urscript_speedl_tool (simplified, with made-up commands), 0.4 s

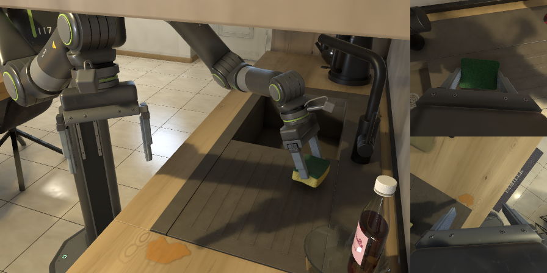R -157 322 501, 7 98 -17, -97 2 -26, 110. L 262 507 752, 34 91 -25, -59 0 -80, 80. Camera 560, 0 49 87, 100 1 0

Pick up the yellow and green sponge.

right: speedl(in_tool([-0.001, 0.001, 0.000, 0.00, 0.00, 0.00]), a=5)
right: rq_move(0)
left: speedl(in_tool([-0.027, 0.193, -0.073, -0.28, 0.00, 0.61]), a=5)
left: rq_move(72)
